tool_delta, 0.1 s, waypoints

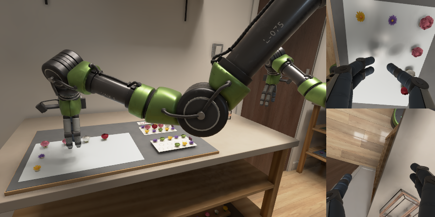R 556 214 953, 0 100 -1, -70 0 -71, 123, tips 0 -71 145, 12 70 146, -12 70 146. L -265 271 540, 1 100 0, -39 0 92, 25, tips 0 22 146, 12 -21 147, -12 -21 147. Base. Camera 337, 1 28 96, 100 -4 0

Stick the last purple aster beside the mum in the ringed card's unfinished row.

R501500500500500501501t500500500i500501500m500501500 L560515499500501500501t500500500i500500500m500500500 B500501500
